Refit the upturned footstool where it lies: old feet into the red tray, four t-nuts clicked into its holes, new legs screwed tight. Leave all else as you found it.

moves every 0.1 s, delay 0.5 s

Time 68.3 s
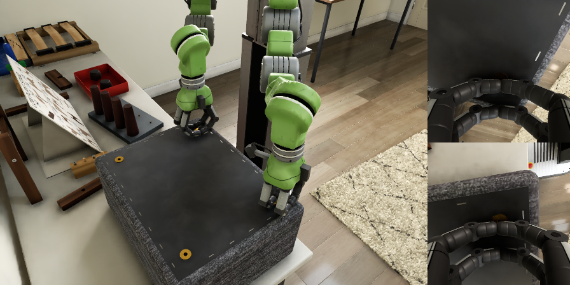C539 R488638430503600495589500547000t518493630i518504630m482507630r482496630e489594508 L537638364505600497560500580000t518507630i518496630m482494631r482506631e543597439

Rt500504498i500495497m500494497r500506497 Lt500496498i500506497m500507496r500493496
Rt500501499i500498498m500498498r500503498 Lt500499499i500502499m500503498r500497498
Lt500507506i500494506m500495506r500505506
Rt500501499i500498498r500502498 Lt500526516i500472517m500473517r500527517
Rt500501499i500498499 Lt500548519i500453519m500452518r500548518
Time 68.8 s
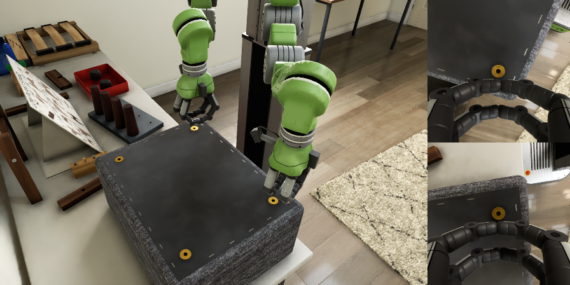C539 R488630430500600500589500547000t518493630i518504630m482507630r482496630e489589504 L537630364500600500560500580000t518507630i518496630m482494631r482506631e544591437

Lt500554509i500440509m500441508r500559508
Lt500539499i500459500m500460500r500541500
Li500475495m500478496r500523496
Rm500498499 Lt500507498i500491497m500491498
hold
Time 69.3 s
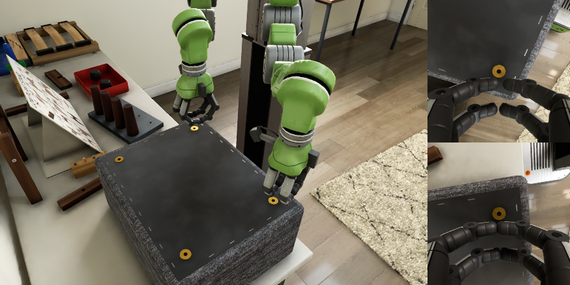C539 R488630430500600500589500547000t518492630i518505630m482508630r482495630e489589504 L537630364500600500560500580029t518525643i518479644m482479644r482521644e544591437

Ri500498499r500502499
Rt500494506i500506506m500504504r500494506
Rt500475516i500528517m500527517r500472517
Rt500450518i500549519m500546519r500451519
Rt500447509i500559509m500555510r500440509
